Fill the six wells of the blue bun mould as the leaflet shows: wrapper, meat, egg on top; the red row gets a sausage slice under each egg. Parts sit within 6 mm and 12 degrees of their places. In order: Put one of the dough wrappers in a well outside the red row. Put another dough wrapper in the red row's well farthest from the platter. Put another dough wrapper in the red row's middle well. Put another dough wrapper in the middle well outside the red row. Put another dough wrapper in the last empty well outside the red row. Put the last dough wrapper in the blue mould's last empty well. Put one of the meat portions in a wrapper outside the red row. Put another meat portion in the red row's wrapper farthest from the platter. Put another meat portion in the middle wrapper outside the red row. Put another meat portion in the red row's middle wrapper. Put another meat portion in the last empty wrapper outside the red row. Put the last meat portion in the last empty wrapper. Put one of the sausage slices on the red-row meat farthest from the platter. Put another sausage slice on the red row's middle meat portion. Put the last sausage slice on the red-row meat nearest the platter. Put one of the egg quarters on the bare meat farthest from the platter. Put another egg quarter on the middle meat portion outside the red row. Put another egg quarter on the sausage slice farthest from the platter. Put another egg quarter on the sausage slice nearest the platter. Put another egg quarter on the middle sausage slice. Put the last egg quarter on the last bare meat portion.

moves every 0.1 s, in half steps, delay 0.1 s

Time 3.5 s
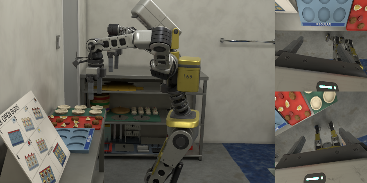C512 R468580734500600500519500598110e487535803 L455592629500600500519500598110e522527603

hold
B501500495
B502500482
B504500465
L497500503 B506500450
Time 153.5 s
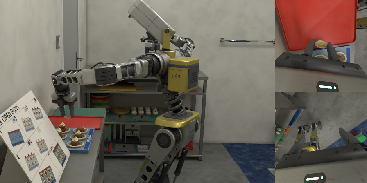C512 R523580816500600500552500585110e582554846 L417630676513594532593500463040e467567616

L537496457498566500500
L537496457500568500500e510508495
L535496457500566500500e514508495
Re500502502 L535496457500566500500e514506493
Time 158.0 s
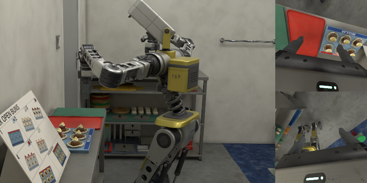C512 R523580816500600500552500585110e581554846 L440603675500600500503500400110e472567613

done
